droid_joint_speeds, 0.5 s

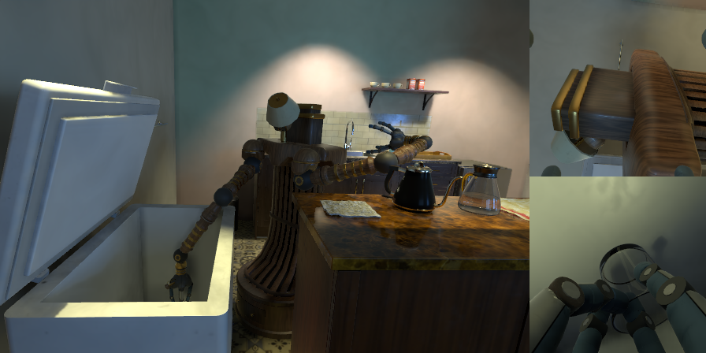R joints -33 80 147 70 -85 -36 61, 688 -84 297, 7 15 -99, -35 -92 -16, 0, tips 0 1 168, 32 4 189, 0 15 183, -26 3 189. L joints 101 109 83 81 160 -95 132, -394 373 1271, 19 -98 2, -77 -16 -62, 195, tips 0 110 179, 110 0 179, 0 -110 179, -110 0 179. Torso joints 53. Camera 1346 1368 1398, -64 -74 -21, -76 64 4

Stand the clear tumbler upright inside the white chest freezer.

[0.00, 0.00, 0.00, 0.00, 0.00, 0.00, 0.00, 1.00, 0.000, 0.000, 0.000, 0.000, 0.000, 0.000, 0.000, 0.000, 0.000, 0.000, 0.000, 0.000, 0.00, 0.00, 0.00, 0.00, 0.00, 0.00, 0.00, 0.00, 0.000, 0.000, 0.000, 0.000, 0.000, 0.000, 0.000, 0.000, 0.000, 0.000, 0.000, 0.000, -0.004]
